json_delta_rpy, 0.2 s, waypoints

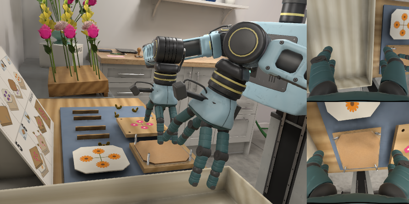R 407 -18 93, 1 2 -100, -10 -99 -2, 112, tips 19 -81 122, 19 80 122, -19 81 121, -19 -81 122. L 447 225 146, 30 -12 -94, -1 -99 12, 112, tips 19 66 131, 19 -66 131, -19 -66 131, -19 66 131. Base. Camera 674 623 376, -34 -90 -28, -94 33 9

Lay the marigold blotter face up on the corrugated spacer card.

{"right": {"position": {"x": 28.2, "y": -2.1, "z": 6.7}, "rotation": {"roll": 4.4, "pitch": -2.2, "yaw": -19.0}, "thumb": {"thumb_x": 0.0, "thumb_y": -0.2, "thumb_z": -0.2}, "index": {"index_x": 0.0, "index_y": -0.1, "index_z": 0.4}, "middle": {"middle_x": 0.0, "middle_y": 0.3, "middle_z": -0.3}, "ring": {"ring_x": 0.0, "ring_y": -0.9, "ring_z": -0.4}}, "left": {"position": {"x": 0.0, "y": -1.0, "z": 0.3}, "rotation": {"roll": -0.2, "pitch": 0.2, "yaw": -0.2}, "thumb": {"thumb_x": 0.0, "thumb_y": 0.1, "thumb_z": 0.0}}, "base": {"forward": 0.2, "left": 0.2, "turn_left": 0.0}}
